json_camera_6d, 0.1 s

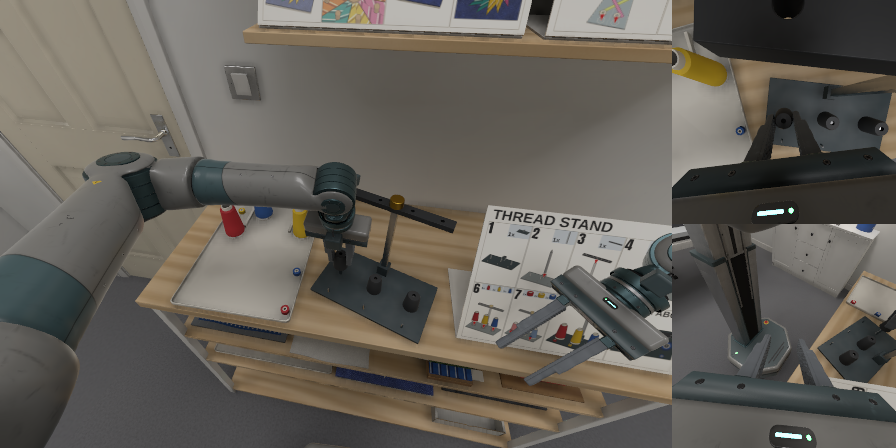R 296 220 457, -72 65 26, -36 -66 66, 49. L 11 82 687, 5 54 84, 97 18 -17, 33. Base. Head 6 45. Camera 626, 0 -70 -71
{"right": {"position": [0.296, 0.220, 0.457], "rotation": [-0.598, -0.380, -0.706, -0.357, -0.662, 0.659], "gripper": 0.049}, "left": {"position": [0.011, 0.082, 0.687], "rotation": [0.243, -0.822, 0.516, 0.969, 0.178, -0.173], "gripper": 0.033}, "base": [0.000, 0.000, 0.000], "head": [0.104, 0.786]}

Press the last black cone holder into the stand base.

{"right": {"position": [0.296, 0.220, 0.457], "rotation": [-0.598, -0.380, -0.706, -0.357, -0.662, 0.659], "gripper": 0.049}, "left": {"position": [0.011, 0.083, 0.689], "rotation": [0.243, -0.822, 0.515, 0.969, 0.178, -0.173], "gripper": 0.000}, "base": [0.000, 0.000, 0.000], "head": [0.104, 0.785]}
